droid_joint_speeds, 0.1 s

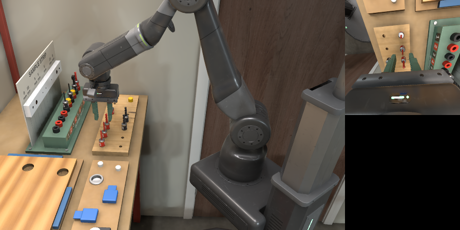R joints -46 36 88 0 56 83, 445 302 961, 0 0 -100, 60 80 0, 36. Torso joints 466. Camera -431 684 1615, 65 -51 -56, -59 -81 5

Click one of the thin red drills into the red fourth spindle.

[0.00, 0.05, 0.03, 0.00, -0.08, 0.00, 0.68, -0.001]
